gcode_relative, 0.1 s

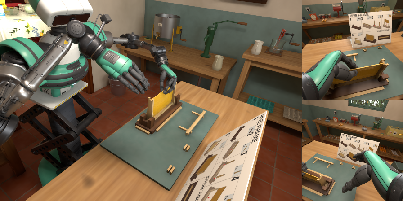R 488 -150 333, 20 46 -87, 96 -25 9, 96, tips 15 -12 123, 21 106 124, 4 106 125, -13 107 122, -28 104 102. L 536 134 158, -4 -55 -83, -99 13 -3, 1, tips 15 -36 125, 24 -51 126, 7 -54 125, -10 -43 56, -22 -42 51. Base. Camera 729 -674 629, -26 80 -54, 93 35 7

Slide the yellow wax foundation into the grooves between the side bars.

T2 G91 G1 X0.0 Y0.0 Z0.0 A0.0 B0.0 C0.0 S4.2
T2 M100 (thumb) -0.3 2.0 0.3
T2 M100 (index) 0.2 -1.4 0.5
T2 M100 (middle) -0.1 -1.7 -0.1
